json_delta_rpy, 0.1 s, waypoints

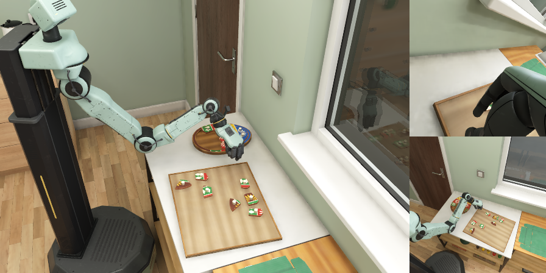R 720 85 836, 0 1 -100, 78 -62 -1, 10, tips 19 36 148, 21 77 150, 8 53 89, -13 49 79. Base. Camera 762 -1345 2025, -10 79 -60, 99 11 -2

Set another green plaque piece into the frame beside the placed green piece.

{"arm": {"position": {"x": 36.3, "y": -69.5, "z": -6.0}, "rotation": {"roll": -0.5, "pitch": -0.3, "yaw": 1.4}, "thumb": {"thumb_x": 0.0, "thumb_y": -0.2, "thumb_z": 0.0}, "index": {"index_x": 0.0, "index_y": -2.0, "index_z": 0.0}, "middle": {"middle_x": 0.0, "middle_y": 0.0, "middle_z": 0.2}, "ring": {"ring_x": 0.0, "ring_y": 0.0, "ring_z": -0.2}}, "base": {"forward": 0.3, "left": 0.0, "turn_left": 0.1}}
